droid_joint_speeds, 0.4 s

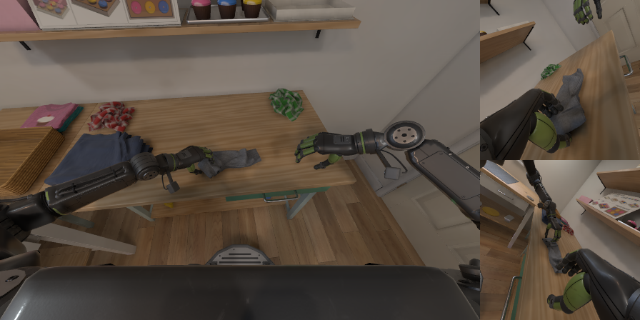R joints 19 69 -20 115 111 -59 -51, 389 -222 993, 9 29 -95, 27 91 31, 52, tips 15 13 124, 21 80 125, 4 81 126, -12 81 122, -28 82 109. L joints 39 60 -66 115 53 -24 8, 446 137 886, 23 -25 -94, -62 71 -34, 46, tips 15 -16 124, 21 -77 125, 4 -77 125, -13 -78 122, -27 -80 109. Torso joints 461. Base. Head 0 54. Camera 95 -1 1420, 58 0 -81, 0 -100 0

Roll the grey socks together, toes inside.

[0.00, 0.00, 0.00, 0.00, 0.00, 0.00, 0.00, 0.46, 0.000, 0.000, 0.000, 0.000, 0.000, 0.000, 0.000, 0.000, 0.000, 0.000, 0.000, 0.000, 0.000, 0.000, 0.000, 0.00, -0.02, 0.00, -0.02, -0.01, 0.00, 0.00, 0.63, 0.000, -0.013, 0.000, 0.000, 0.011, 0.000, 0.000, 0.012, 0.000, 0.000, 0.012, 0.000, 0.000, 0.015, 0.000, 0.000, 0.000, 0.000, 0.000, 0.00, 0.00]
